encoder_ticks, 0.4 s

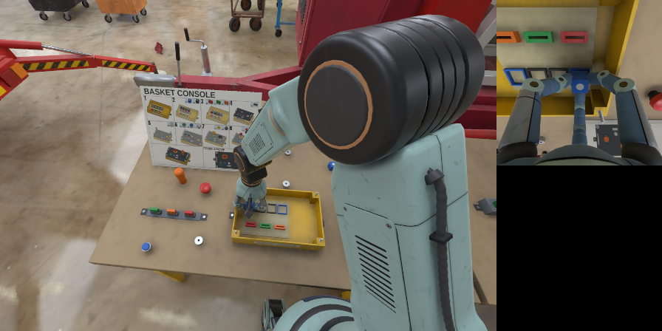R joints -33 31 118 -3 27 -24, 345 238 45, -3 1 -100, 50 87 -1, 23, tips 0 -19 145, 19 11 145, -14 10 145. Torso joints 310. Base. Camera 41 217 701, 57 5 -82, 10 -100 0
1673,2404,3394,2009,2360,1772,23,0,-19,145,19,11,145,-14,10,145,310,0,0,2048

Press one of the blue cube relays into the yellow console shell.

1674,2413,3394,2008,2351,1774,8,0,8,128,-16,-12,117,18,-10,118,309,0,0,2048
